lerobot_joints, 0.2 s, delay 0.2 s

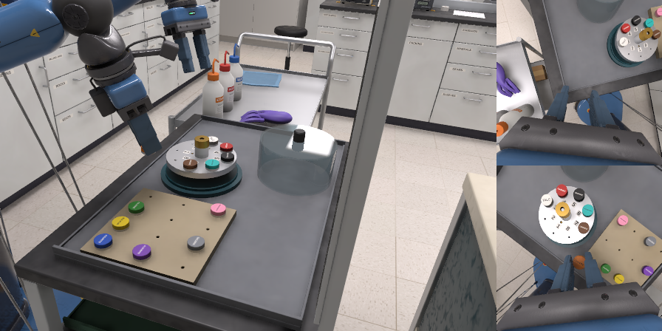R joints -2 -11 124 9 -96 152, 415 -169 112, 28 17 -95, 53 -85 1, 23. L joints -6 -3 124 11 -104 152, 449 133 158, 27 -22 -94, -62 -78 0, 40. Torso joints 833. Base. Camera 591 -760 417, -1 87 -50, 100 5 6
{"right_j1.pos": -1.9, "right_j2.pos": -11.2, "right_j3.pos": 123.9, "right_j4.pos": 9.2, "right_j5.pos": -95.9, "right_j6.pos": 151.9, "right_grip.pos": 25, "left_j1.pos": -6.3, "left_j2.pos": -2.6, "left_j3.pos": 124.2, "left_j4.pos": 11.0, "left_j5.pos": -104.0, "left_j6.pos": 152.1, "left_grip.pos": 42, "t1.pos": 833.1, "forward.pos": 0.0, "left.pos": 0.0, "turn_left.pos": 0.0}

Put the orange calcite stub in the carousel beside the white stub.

{"right_j1.pos": -16.8, "right_j2.pos": -3.6, "right_j3.pos": 115.1, "right_j4.pos": 6.5, "right_j5.pos": -93.1, "right_j6.pos": 161.9, "right_grip.pos": 18, "left_j1.pos": -6.3, "left_j2.pos": -2.6, "left_j3.pos": 124.1, "left_j4.pos": 11.0, "left_j5.pos": -103.9, "left_j6.pos": 152.1, "left_grip.pos": 42, "t1.pos": 833.1, "forward.pos": 0.0, "left.pos": -0.1, "turn_left.pos": 0.0}
